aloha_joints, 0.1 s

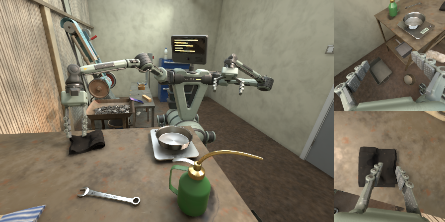R joints 116 26 118 45 73 73 -74, 651 -658 53, 47 5 -88, 12 -99 0, 40. L joints 91 43 -58 128 -111 86 54, 529 46 180, 68 -36 -64, -47 -88 0, 116. Torso joints 198. Camera 1224 -418 370, -91 19 -37, 18 98 5
[1.586, 0.751, -1.020, 2.240, -1.942, 1.504, 0.943, 1.00, 2.020, 0.446, 2.057, 0.780, 1.270, 1.271, -1.291, 0.34, 0.198]

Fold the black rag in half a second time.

[1.586, 0.750, -1.021, 2.238, -1.942, 1.505, 0.943, 1.00, 1.988, 0.473, 2.055, 0.700, 1.259, 1.292, -1.243, 0.24, 0.198]
